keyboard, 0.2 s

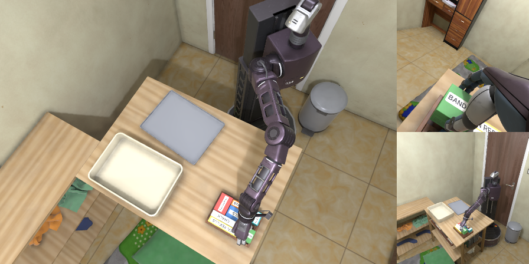R 110 1247 51, 17 98 -12, -50 -2 -87, 50, tips 12 3 105, 20 65 105, 5 65 105, -9 36 47, -18 35 43. Base. Camera 2148, -6 92 38, 100 7 0

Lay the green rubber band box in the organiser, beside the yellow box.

> a1 f2 s3 l1 x14
